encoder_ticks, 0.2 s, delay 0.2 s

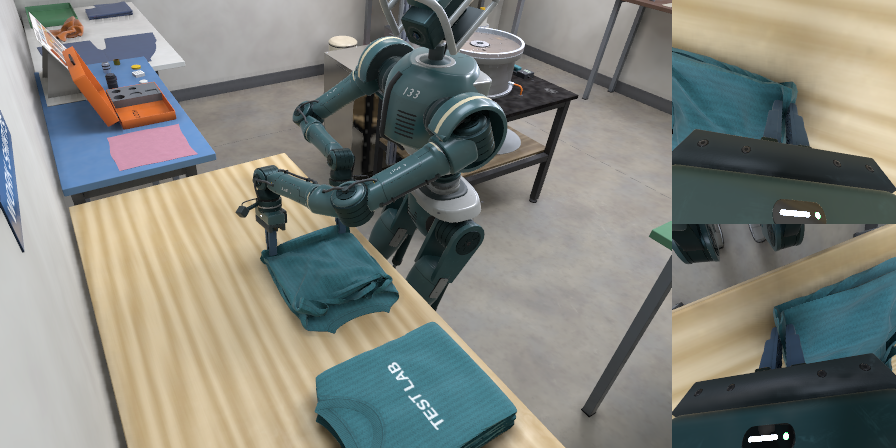R joints 45 31 -88 126 -140 77 88, 265 -9 833, 9 30 -95, -8 95 29, 7. L joints 66 2 -90 66 57 -94 73, 485 20 834, 8 30 -95, 13 -95 -29, 8. Torso joints 444. Base. Camera 713 1065 1751, -29 -73 -61, -93 36 2
2555,2402,1044,3476,454,2921,3055,7,2797,2070,1027,2803,2696,977,2884,8,444,0,0,2048

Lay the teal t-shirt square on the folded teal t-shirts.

2597,2347,1072,3524,489,3030,3098,4,2829,2136,1061,2928,2707,932,2912,7,444,0,0,2048
